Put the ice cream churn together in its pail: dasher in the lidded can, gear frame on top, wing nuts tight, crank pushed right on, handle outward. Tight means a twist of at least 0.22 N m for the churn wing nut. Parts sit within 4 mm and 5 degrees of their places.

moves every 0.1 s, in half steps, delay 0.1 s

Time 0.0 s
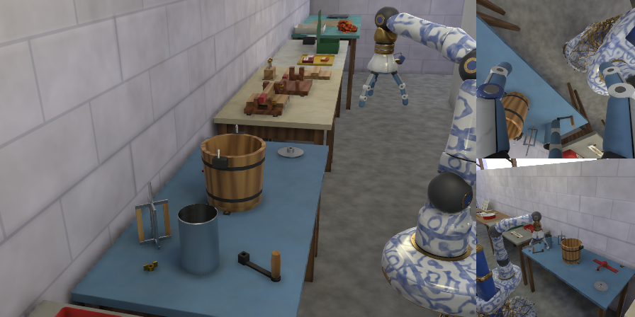C525 R612615611500600500507500400142t500418647i571541647m429541647e655577547

hold
R500490500
R500476500
R499470498500504500500
R499474496500512500500
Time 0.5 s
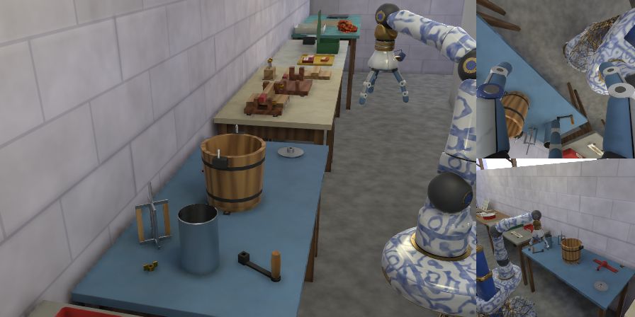C525 R612612611500600500506500400142t500418647i571541647m429541647e655578548

R498488494500526500500
R499506496500540500500
R502518499500546500500
R501522504500546500500e478492478
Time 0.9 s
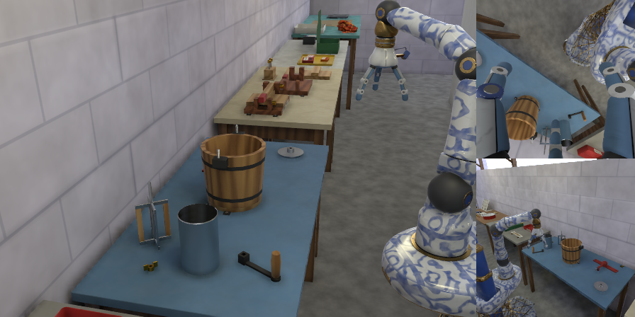C525 R612611611500600500484500401142t500418647i571541647m429541647e652577546

R501520504500540500500
R501516502500528500500
R501510504500516500500
hold
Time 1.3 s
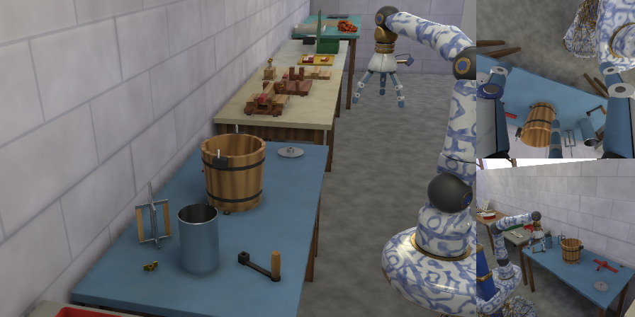C525 R612615611500600500460500408142t500418647i571541647m429541647e649575542

hold
hold
R506494483
R511490463
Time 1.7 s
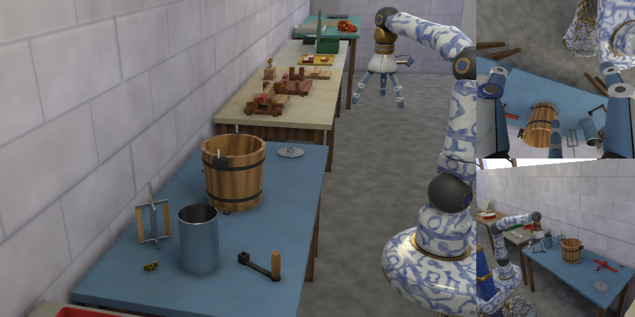C525 R612615611500600500458499409142t500418647i571541647m429541647e649575543

R517484439
R527478422
R533474411
R529476411
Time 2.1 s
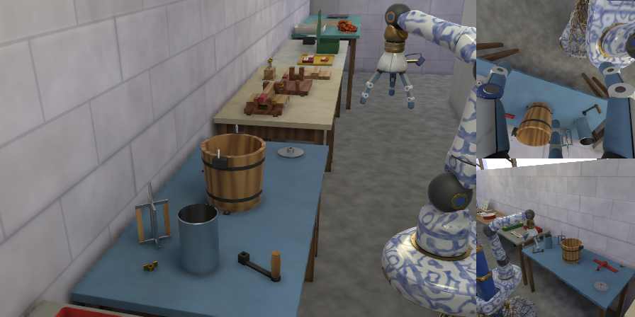C525 R617612597500600500458500409142t500418647i571541647m429541647e659576536

R525480428498500501500
R520486447e534512478
R510492470e511504485
hold
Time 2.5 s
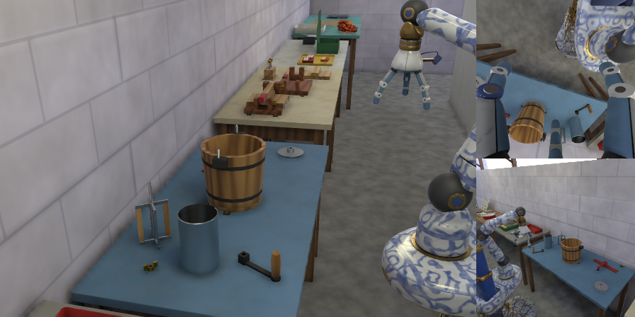C525 R621608583499600501458500409142t500418647i571541647m429541647e673580530

R500500500
hold
hold
R500492500e500492500
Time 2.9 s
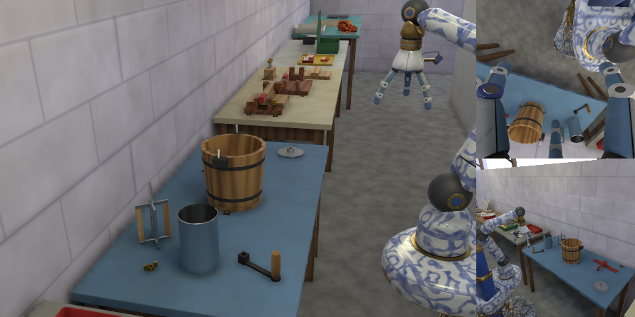C525 R621608583500600500458499409142t500418647i571541647m429541647e673580530

R500480500e500480500
R500466500e500466500
R500454500e498458501
R500448500e496456501
